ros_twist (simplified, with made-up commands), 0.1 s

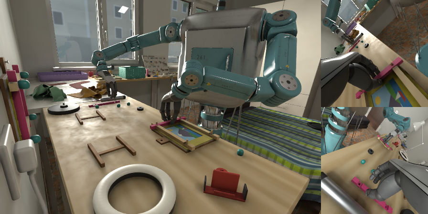R 362 -462 49, -1 0 -100, 20 98 0, 26, tips 15 26 124, 24 67 125, 7 67 126. L 408 -32 29, 1 -1 -100, 27 96 -1, 10, tips 15 -34 124, 24 -59 125, 6 -59 125. Base. Camera 927 299 275, -77 -56 -30, -60 80 4

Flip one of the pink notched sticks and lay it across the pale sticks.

right_twist: {linear: {x: 0.000, y: 0.000, z: 0.000}, angular: {x: 0.00, y: 0.00, z: 0.00}}
right_gripper: {position: 0.026}
right_thumb: {thumb_x: 0.000, thumb_y: 0.000, thumb_z: 0.000}
right_index: {index_x: 0.000, index_y: 0.000, index_z: 0.000}
right_middle: {middle_x: 0.000, middle_y: 0.000, middle_z: 0.000}
left_twist: {linear: {x: 0.000, y: 0.000, z: 0.000}, angular: {x: 0.00, y: 0.00, z: 0.00}}
left_gripper: {position: 0.000}
left_thumb: {thumb_x: 0.000, thumb_y: 0.000, thumb_z: 0.000}
left_index: {index_x: 0.000, index_y: 0.000, index_z: 0.000}
left_middle: {middle_x: 0.000, middle_y: 0.000, middle_z: 0.000}
cmd_vel: {linear: {x: 0.000, y: 0.000}, angular: {z: 0.00}}
